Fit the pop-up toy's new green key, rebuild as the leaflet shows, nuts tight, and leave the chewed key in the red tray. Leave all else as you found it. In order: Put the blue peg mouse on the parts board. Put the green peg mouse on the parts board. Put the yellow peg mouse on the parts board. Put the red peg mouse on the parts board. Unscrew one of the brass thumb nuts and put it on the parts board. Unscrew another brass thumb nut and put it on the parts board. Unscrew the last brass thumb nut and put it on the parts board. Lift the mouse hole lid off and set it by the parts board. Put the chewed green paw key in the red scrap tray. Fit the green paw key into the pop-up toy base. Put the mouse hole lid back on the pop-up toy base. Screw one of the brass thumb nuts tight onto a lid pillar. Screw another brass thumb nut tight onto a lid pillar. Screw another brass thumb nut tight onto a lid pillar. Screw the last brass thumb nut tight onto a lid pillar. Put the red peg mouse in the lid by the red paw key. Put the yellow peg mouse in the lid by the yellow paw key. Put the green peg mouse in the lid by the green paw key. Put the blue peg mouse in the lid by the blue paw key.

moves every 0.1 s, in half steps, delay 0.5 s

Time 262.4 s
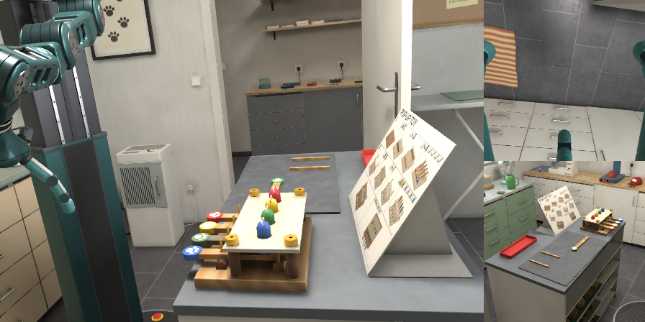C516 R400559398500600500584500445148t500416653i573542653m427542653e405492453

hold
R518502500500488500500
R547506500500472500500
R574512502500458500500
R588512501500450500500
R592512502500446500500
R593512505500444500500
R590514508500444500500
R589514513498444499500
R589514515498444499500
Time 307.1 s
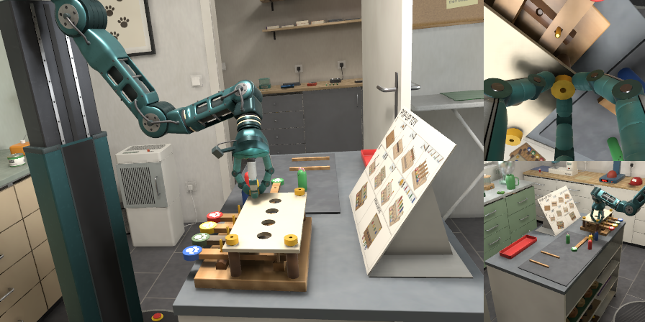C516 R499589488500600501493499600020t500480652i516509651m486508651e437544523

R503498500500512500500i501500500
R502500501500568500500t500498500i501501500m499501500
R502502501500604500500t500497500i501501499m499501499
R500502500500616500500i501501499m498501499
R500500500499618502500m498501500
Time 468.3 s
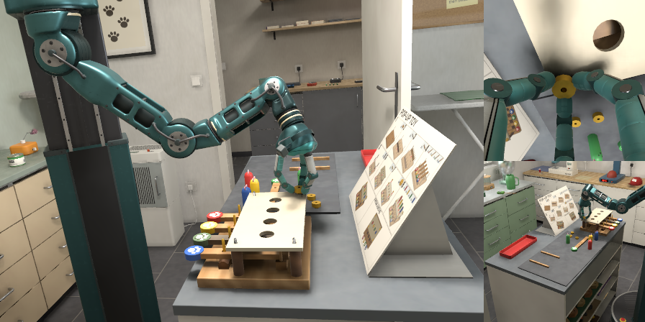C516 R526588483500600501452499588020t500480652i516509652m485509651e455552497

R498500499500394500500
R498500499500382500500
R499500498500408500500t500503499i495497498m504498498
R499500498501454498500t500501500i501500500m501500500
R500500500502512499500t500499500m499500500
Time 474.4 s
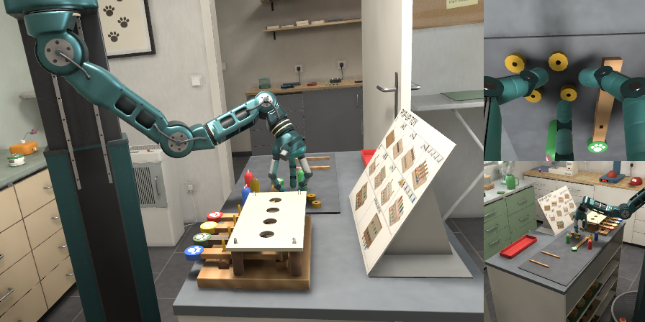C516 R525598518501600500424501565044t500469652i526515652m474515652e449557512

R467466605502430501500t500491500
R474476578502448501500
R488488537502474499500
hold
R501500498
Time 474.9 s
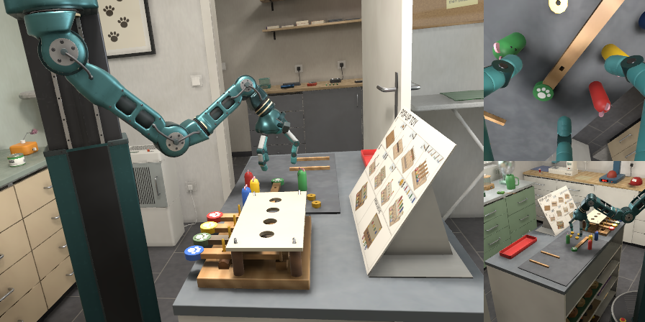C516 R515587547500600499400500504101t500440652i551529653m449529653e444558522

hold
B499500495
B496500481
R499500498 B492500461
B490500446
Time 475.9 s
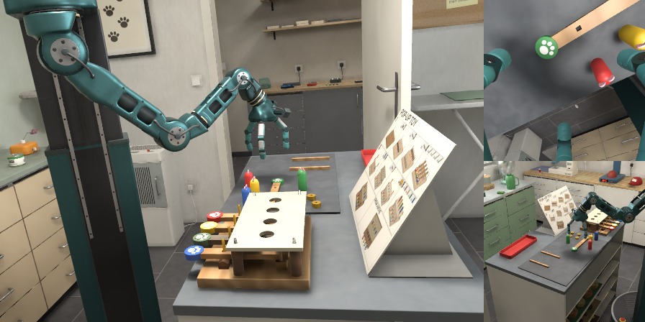C516 R512582559500600500404500471120t500431653i559534652m441534653e443556526

B529499468
B541499457
R500498488 B549499448
R499498491 B552498441
B552498437
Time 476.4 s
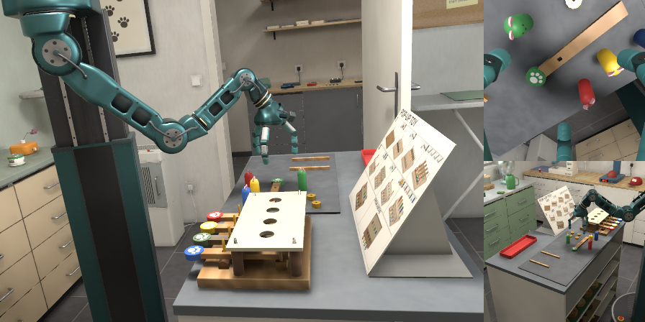C516 R515582545500600500401500484120t500431653i559534652m441534653e443556520

B547499443
B539499454
R500500506 B527500466
B512501484
R503500511
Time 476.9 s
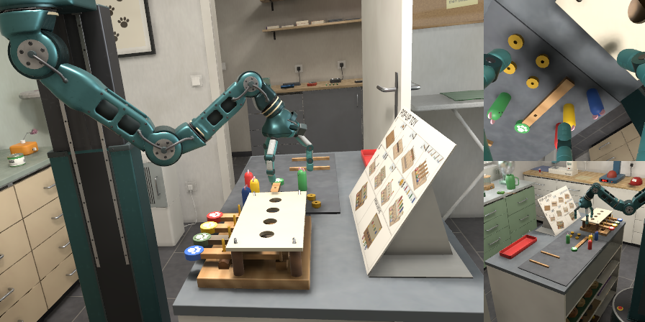C516 R519582497500600500400500504120t500431653i559534652m441534653e444556488

hold
hold
hold
hold
hold
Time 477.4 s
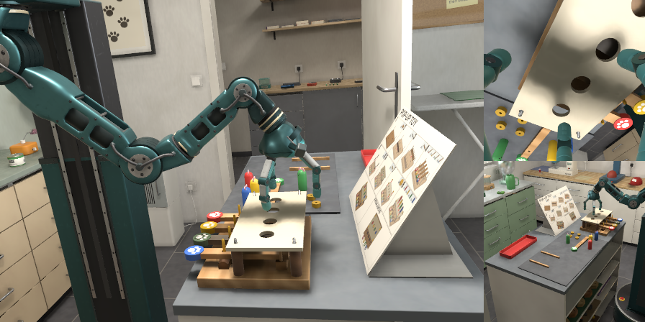C516 R515582458501600501402500518120t500431653i559534652m441534653e440556462

hold
hold
hold
R499500499
R500504497 B500500500
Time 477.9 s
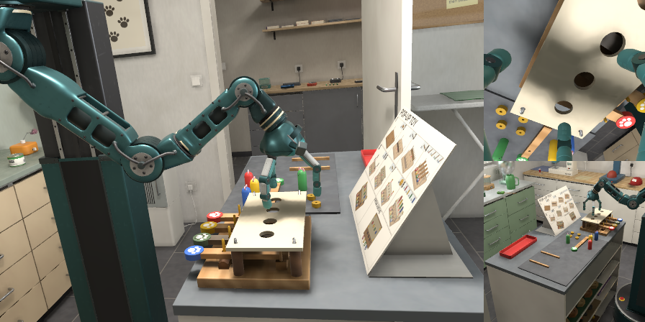C516 R516582460500600500402500518120t500431653i559534652m441534653e440556462

R501514501
R503520503
R501514501
R500504500
hold
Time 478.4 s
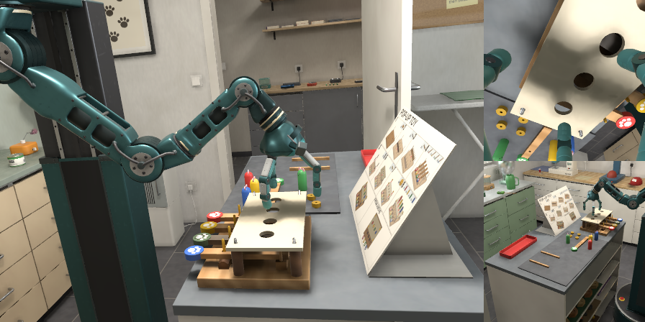C516 R516582460500600500402500519120t500431653i559534652m441534653e440556462

hold
R500524500
R501544501
R500544500
R501524499500498500500t500504500i497499500m502499500
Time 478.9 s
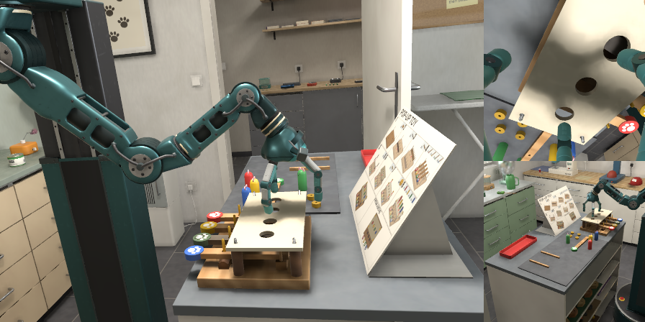C516 R516585460500600500402500519120t500431653i559534652m441534653e439556462

R499512499t500510500i493496500m507496500
R500502500500500500500t500513500i489494500m510494500
Ri489494500m510494500
Ri489494500m510494500
Rt500503500i501500500m499500500
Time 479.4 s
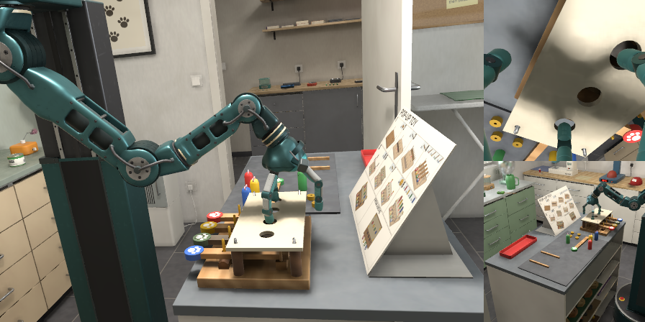C516 R517592461500600500402500519120t500431652i559534652m441534653e438558462

Rt500504500
R500500500t500506500
Rt500507500
Rt500511500
Rt500511500
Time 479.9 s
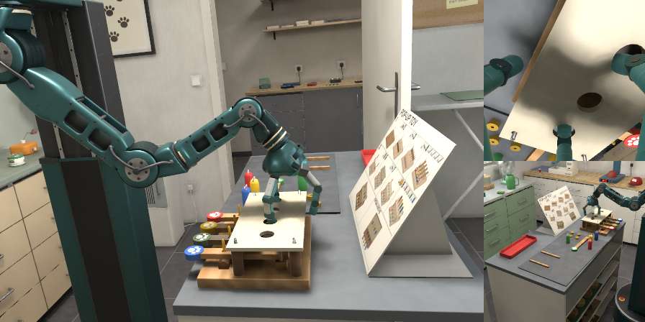C516 R516593460500600500402500518099t500444653i551529652m449530653e437558462

Rt500500499i495497500m504498500
Rt500504499i485492500m513492500
Rt500511497i477487498m522487498
Rt500514497i476486497m523487497
hold
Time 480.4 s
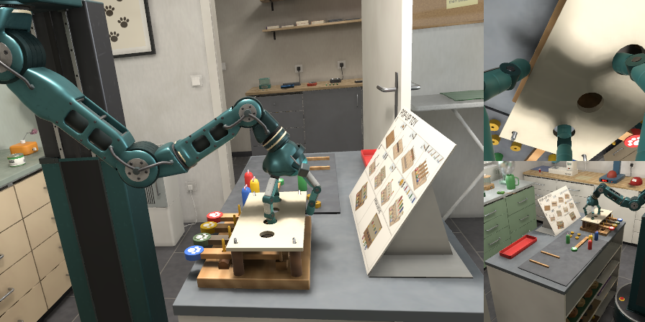C516 R517593460500600500402500518095t500453653i552530652m447530653e437558462

hold
R499476501
R497450500500502497500
R494420494500502480500
R488406483498504465500
R480410458498510470500
R472428431500516486500
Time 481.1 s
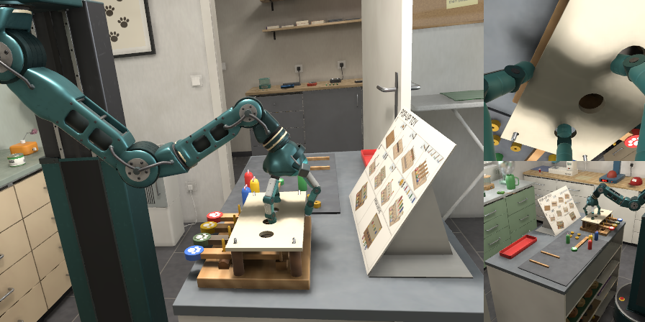C516 R517593460500600500402500518089t500457652i550529652m450529652e437558462

R469460411500522497500
R468484401501524501500
R463496397501526504500
R459498399500526506500
R456498402499526504500m523488498
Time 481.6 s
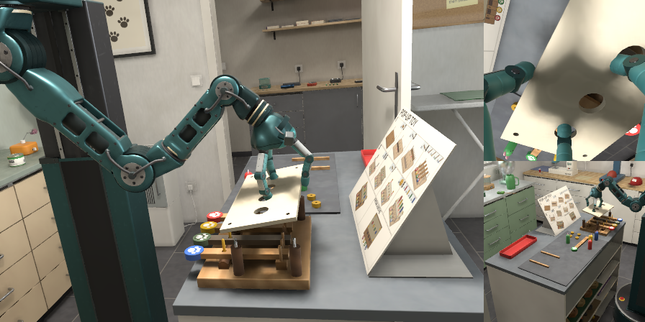C516 R516577458516599500403516520089t500457652i550529652m450529652e435561461

R453500404500524506500m523488498
R449500406502526507500m523488498
R446500406502526507500m523488498
R442498407502526507500m523489498
R438498412503526506500m523489497
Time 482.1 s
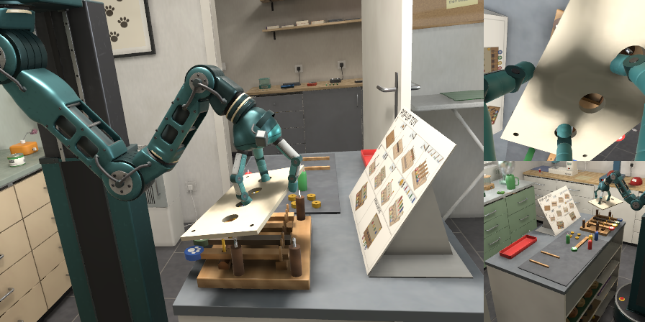C516 R506569431518598497411518542089t500457652i550529652m450529652e433561450

R435498415503526506500m523489497
R432498415502528507500m523489497
R432498417502528507500m523489498
R430498420503526506500m523489498
R427498420504526504500m523489497
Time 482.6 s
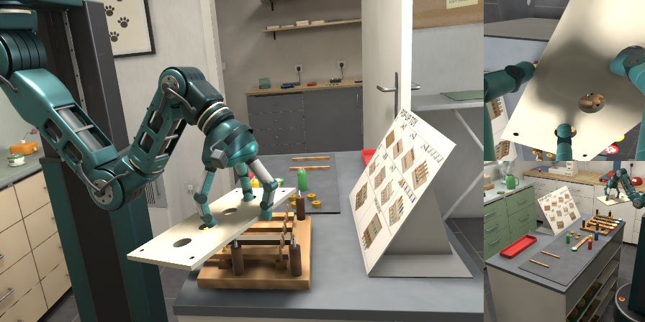C516 R492570406512599495422513562089t500457652i550529652m450529653e429562439

R425498422503528506500m523489497
R424498423503528506500m523489497
R423498425503526506500m523489497
R420500428504526504500m523489497
R418500429503526503500m523490497
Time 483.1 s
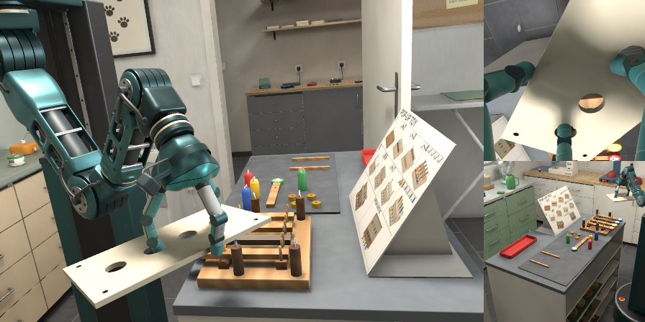C516 R474569384506600495439508579089t500457652i550529652m450529653e423561428

R416498432503526503500m523490497
R414498433501528501500m523490497
R413498438500528503500m524490497
R412498442500526503500m524490497
R407498446500524503500t500511498m524490497
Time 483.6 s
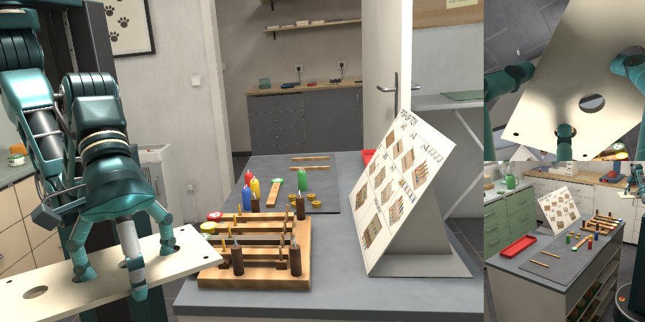C516 R454570364502600499460502592089t500457652i550529652m450529652e416559417

R405498449500524500500m524490497
R402498452500526500500m524490497
R400498456500526500500m524490497
R399498458500524503500m524490497
R400498459500524503500m524490497
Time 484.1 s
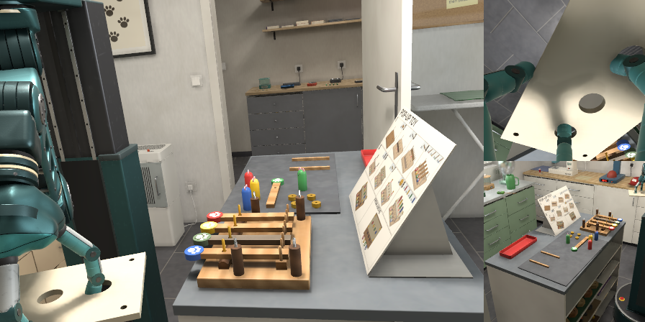C516 R431570347501600500484500599089t500457652i550529652m450529652e406557408

R405498460499524501500m524490497
R413498466500522500500m524491497
R446498478500514500500m524491497
R480500492m524491497
R500498500m524491497
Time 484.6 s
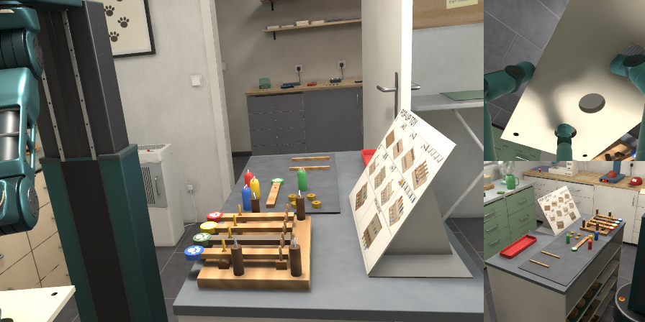C516 R405569335501600500506500600089t500457652i550529652m450529652e394554401

Rm524491497
Rm524491497
Rm524491497
Rm524491497 B498500501
Rm524491497 B493500503
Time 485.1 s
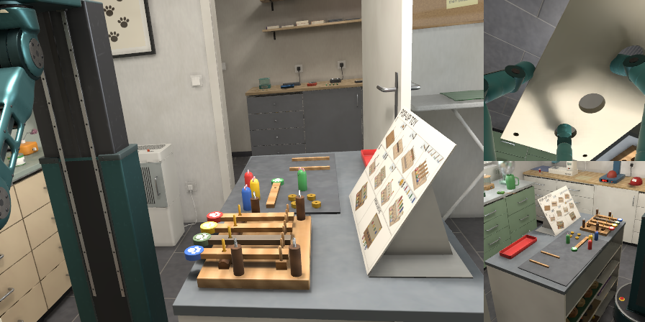C516 R387570327501600500522499598089t500457652i550529652m450529652e386551397

Rm524491497 B486500507
Rm524491497 B478500512
Rm524491497 B470500516
Rm524491497 B462499520
Rm524492497 B456499523
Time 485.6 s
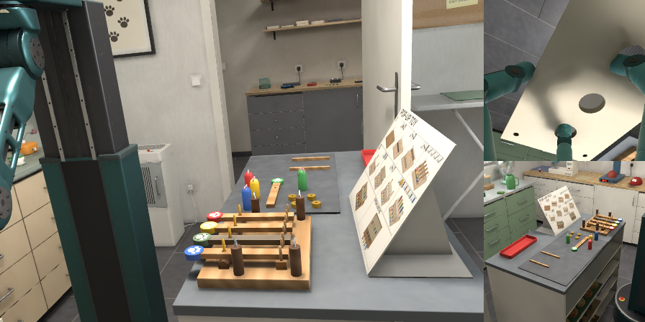C516 R388570328501600500521500598089t500457652i550529652m450529652e386551398

R503496503m524492497 B450499525
Rm524492497 B445499527
Rm524492497 B439498531
Rm524492497 B435498533
Rm524492497 B431498534
